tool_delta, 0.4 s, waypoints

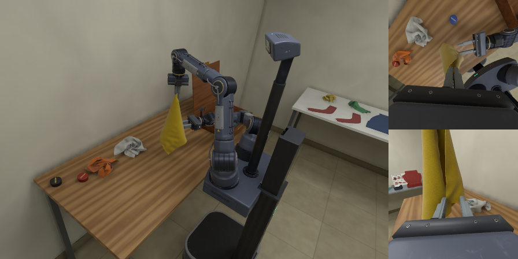R -2 787 1227, -89 3 -45, -45 -1 89, 31. L -36 574 1198, 0 100 0, 99 0 15, 2. Base. Camera 1006, 6 55 83, 99 -11 0

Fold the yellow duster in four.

R500500500 L500500500500500500498 B500500500
